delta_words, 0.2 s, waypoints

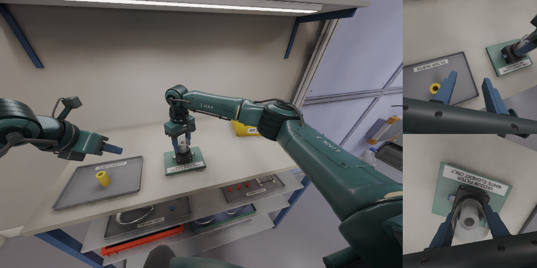R -78 359 427, 0 100 0, -69 0 -72, 51. L -278 275 310, 15 79 59, 97 0 -25, 46. Camera 453, 0 58 82, 100 0 0

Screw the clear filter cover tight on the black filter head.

R right 0 cw 26 close 9 L right 0
